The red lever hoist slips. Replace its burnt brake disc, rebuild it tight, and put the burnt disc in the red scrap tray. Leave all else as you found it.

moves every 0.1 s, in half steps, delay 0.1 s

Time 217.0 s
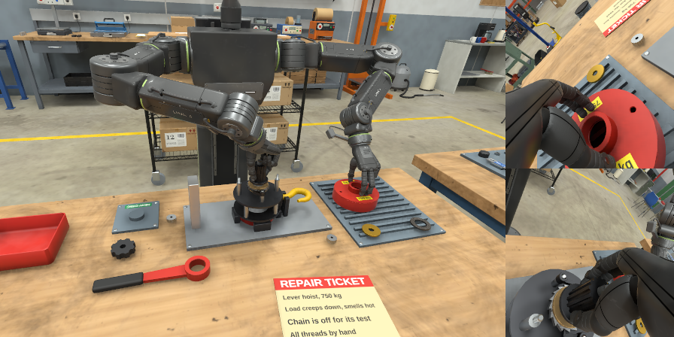C529 R510592409501600500561499579027t513518604i521558605m505558605r491536547l482535543e428539414 L583611430500600500475500597059t513496605i520425606m505425605r492466556l482467550e614536512

R497498503500510500500
R497498503501522501500
R497498503500532503500
R497498503500542503500
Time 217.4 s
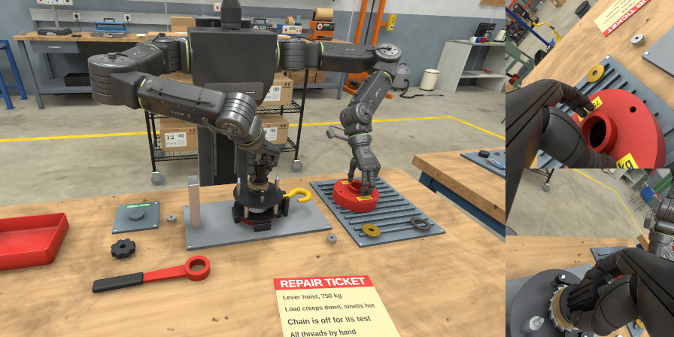C529 R510592409501600500568500573027t513518604i521558605m505558605r491536547l482535543e427538414 L583611430500600500475500597059t513496605i520425606m505425605r492466556l482467550e614536512

R496498501500572503500e453474508
R496500501500602500500e440452511
R496500501500618500500
R496498501500620497500
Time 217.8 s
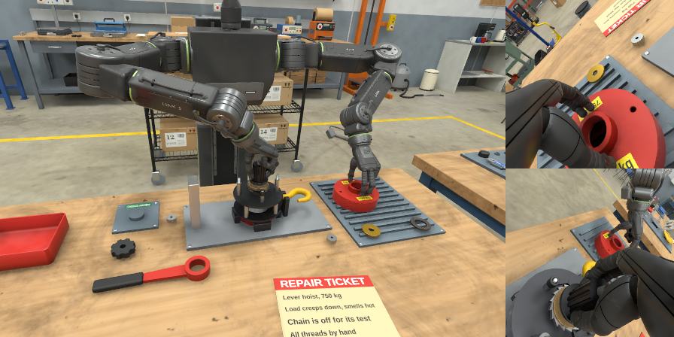C529 R510592409498600499595502532027t513519604i521558605m505558605r491536547l482535543e419532416 L583611431500600500475500597059t513496605i520425606m505425605r492466556l482467550e614536512

R496498501500614497500
R496500504500610497500e502442509
R496500504500610497500
R496500504500618497500
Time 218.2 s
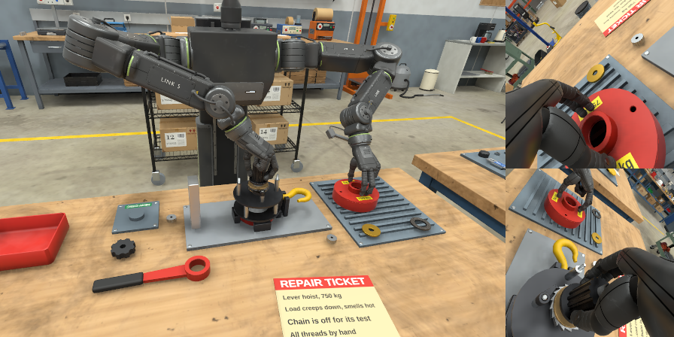C529 R510592409498600501595502469027t512519604i521559605m505559605r491536547l482535543e417521417 L583611430500600500475500597059t513496605i520425606m505425605r492466556l482467550e614536512

R497498503497630497500e549516488
R499498501497640497500e583504487
R500498503497644500500e619466494
R500500503497644500500e648430511
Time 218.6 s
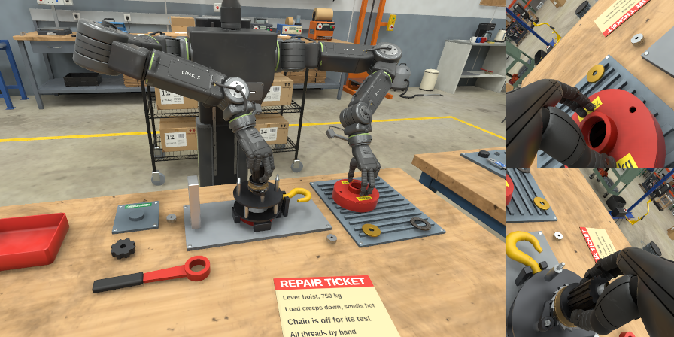C529 R510592409500600502539501408027t513520604i521559605m505559605r491536547l482535543e428522416 L583611430500600500475500597059t513496605i520425606m505425605r492466556l482467550e614536512

R500500503497644503500e668406533
R497498503497644503500e672402555
R496498501497646503500e657426563
R496498501497646503500t504520494i497487497e643448568
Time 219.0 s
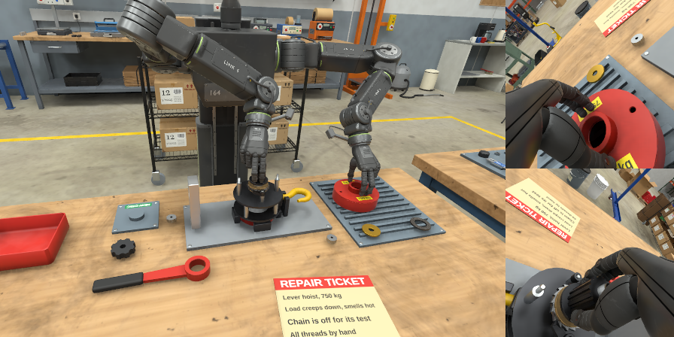C529 R510592409500600501469501405027t513520604i521559605m505559605r491536547l482535543e454507422 L583611430500600500475500597059t513496605i520425606m505425605r492466556l482467550e614536512

R496498501497642503500e627472565
R499498501499608501500e594484553
hold
hold
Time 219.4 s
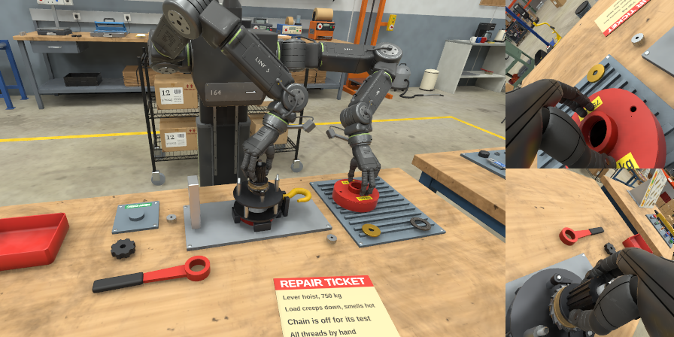C529 R510592409500600500417500445027t514519605i520559606m505558605r491536547l482535543e470503431 L583611430500600500475500597059t513496605i520425606m505425605r492466556l482467550e614536512

R499498501500506500500
Rt501522494i499489497
hold
hold
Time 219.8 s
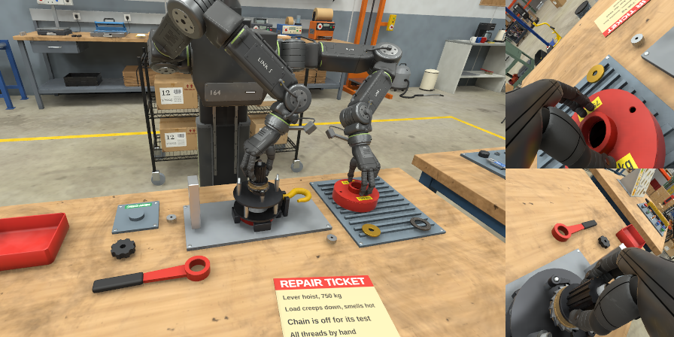C529 R510592409500600500415500447027t514519605i520559606m505558605r491536547l482535543e471503431 L583611430500600500475500597059t513496605i520425606m505425605r492466556l482467550e614536512

R499500501500496500500t500513497i499493499m500494498
R497500503500492500500t500502500i500499500m500499500
R497500503500478500500t500499500i500501500m500501500e488502492
R497500503500460500500t500499500i500501500m500501500e474504483
R499500501500426500500t500498500i500502500m500502500e445512466
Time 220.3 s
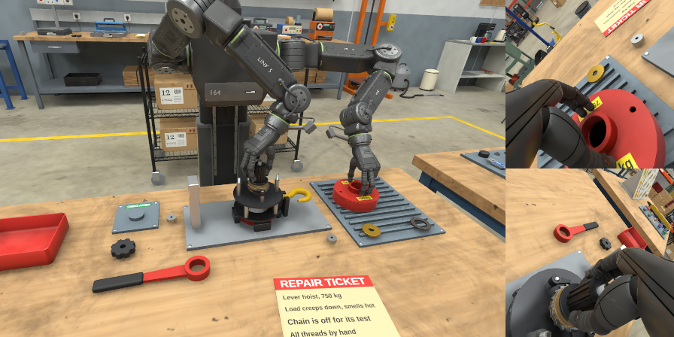C529 R510592409500600500419500441030t514517605i520561606m504559606r491536547l482535543e469503430 L583611430500600500475500597059t513496605i520425606m505425605r492466556l482467550e614536512

R497500500500396500500t500497500i500502500m500502500e425504463
R497498500499374499500t500493500i499507500m500507500r500499502l500500501
R497498503500364497500t499494500r500499503l501498503e401494468
R498498504501360499500t499496500m501505500r500497504l500498504e375522457
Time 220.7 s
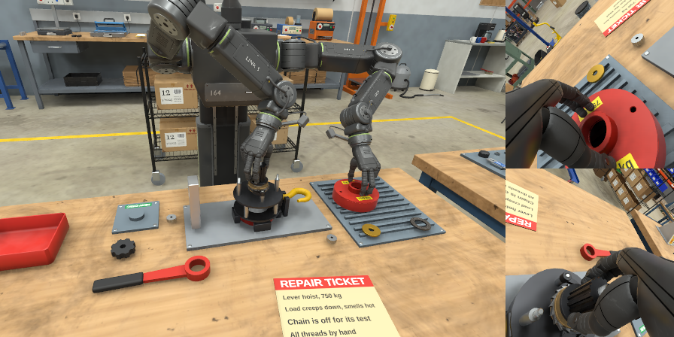C529 R510592408499600500465500406039t514513605i520565606m504564606r492535548l482535544e456502425 L583611430500600500475500597059t513496605i520425606m505425605r492466556l482467550e614536512

R498498504501360499500t499499500r500499505l500499502e362538458
R497500503499360499500l500500501
R496500501500360497500r500500504l501500501
R496500504501360499500e395518495
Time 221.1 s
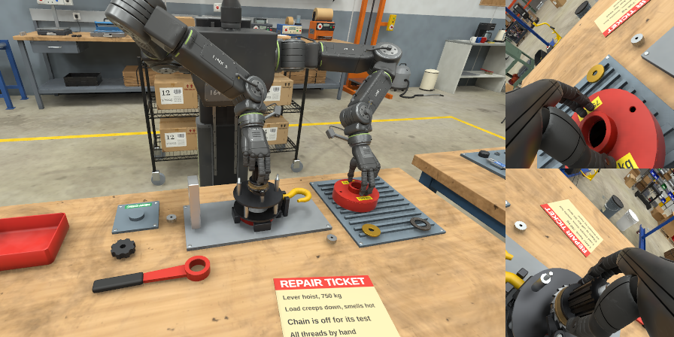C529 R510592409499600500542501409045t513510605i519568606m505567606r492534553l482533547e435507420 L583611430500600500475500597059t513496605i520425606m505425605r492466556l482467550e614536512

R496500504501362499500r500500503l500500501e423508502
R499498501500380497500r500500503l500500501
R501498499499404496500l500500501e495478510
R506496497499422496500r500501503l500500501e483522494
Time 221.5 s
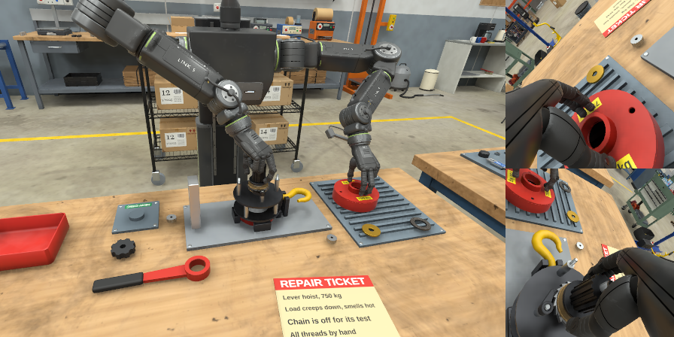C529 R509592409498600501593502463044t513511605i519568606m505567605r492533555l482533548e426505421 L582611430500600500475500597059t513496605i520425606m505425605r492466556l482467550e614536512

R507496499499426499500l500500501e453590475
R501498501500410500500l500500502e445648466
R494500503500388500500
R491500502501372499500
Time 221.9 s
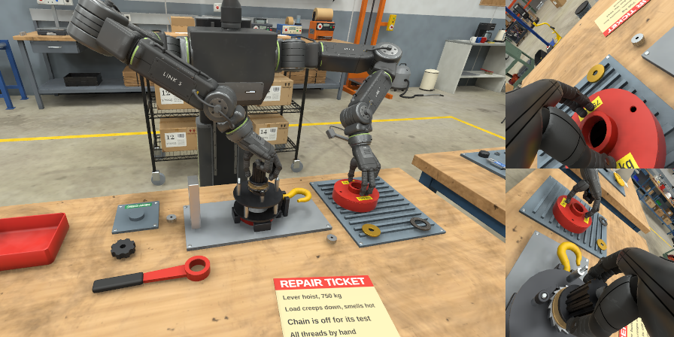C529 R510592408498600499600502508045t513511605i519568606m505567606r492534557l482533550e420523417 L583611430500600500475500597059t513496605i520425606m505425605r492466556l482467550e614536512

R494498503503366497500r500500499
R497498506503398497500e554558488
hold
Rr500499499
